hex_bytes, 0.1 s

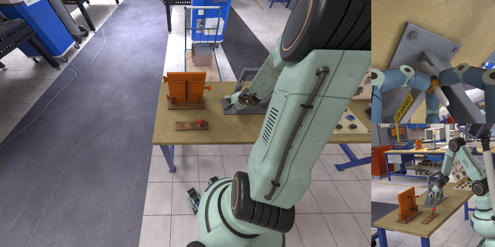R 285 579 524, 0 83 55, -1 -55 83, 15, tips 0 -12 127, 14 8 132, -15 8 133. Base. Camera 658, 0 84 55, 100 0 0

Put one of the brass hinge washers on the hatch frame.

800800800800800800FF180080C7E780E80A80D7EF811803800800800
